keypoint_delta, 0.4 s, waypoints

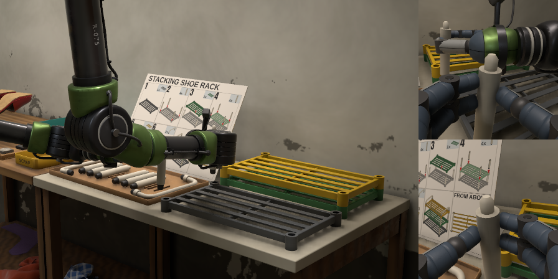R 12 389 1694, 24 16 96, 97 1 -24, 14, tips 0 -15 143, 12 16 146, -12 16 146. L -121 390 1559, 95 11 31, 31 -3 -95, 13, tips 0 15 143, 12 -16 145, -12 -16 146. Base. Camera 541, 0 22 97, 100 -1 0

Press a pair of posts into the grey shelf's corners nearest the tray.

R506521497510487498485486505t500528484i500472486m500472486 L506522494498487509507486484t500471483i500525488m500525488 B500500500
